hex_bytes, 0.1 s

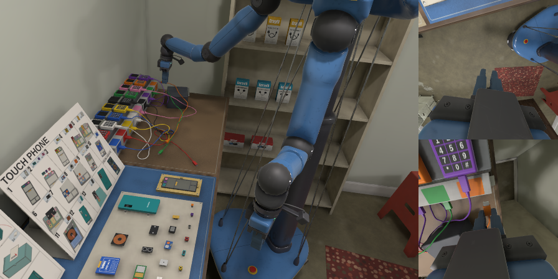R -193 721 1653, -6 100 0, 11 0 99, 15. L 186 679 543, 0 100 0, 49 0 87, 13. Base. Camera 792, 4 55 83, 100 -8 0

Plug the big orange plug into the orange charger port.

8167B9851800800800FFF800800800800800800DC3800800800
